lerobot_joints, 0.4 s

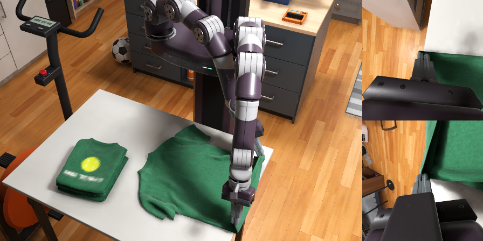R joints -65 65 20 65 -66 -9 115, 283 361 856, 10 55 -83, 34 -80 -50, 2. L joints 20 70 4 74 -2 8 160, 598 391 858, 37 14 -92, 0 -99 -15, 3. Torso joints 790. Base. Camera 1300 578 1984, -63 -35 -69, -47 88 -1
{"right_j1.pos": -64.7, "right_j2.pos": 64.7, "right_j3.pos": 20.3, "right_j4.pos": 65.4, "right_j5.pos": -66.1, "right_j6.pos": -9.3, "right_j7.pos": 115.0, "right_grip.pos": 2, "left_j1.pos": 20.3, "left_j2.pos": 70.3, "left_j3.pos": 3.9, "left_j4.pos": 74.0, "left_j5.pos": -2.0, "left_j6.pos": 8.0, "left_j7.pos": 159.9, "left_grip.pos": 3, "t1.pos": 790.2, "forward.pos": 0.0, "left.pos": 0.0, "turn_left.pos": 0.0}

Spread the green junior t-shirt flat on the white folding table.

{"right_j1.pos": -64.9, "right_j2.pos": 76.5, "right_j3.pos": 5.2, "right_j4.pos": 67.8, "right_j5.pos": -76.3, "right_j6.pos": -9.4, "right_j7.pos": 127.4, "right_grip.pos": 0, "left_j1.pos": 21.2, "left_j2.pos": 75.8, "left_j3.pos": 2.2, "left_j4.pos": 67.6, "left_j5.pos": -3.4, "left_j6.pos": 13.2, "left_j7.pos": 160.5, "left_grip.pos": 1, "t1.pos": 790.1, "forward.pos": 0.0, "left.pos": 0.0, "turn_left.pos": 0.0}
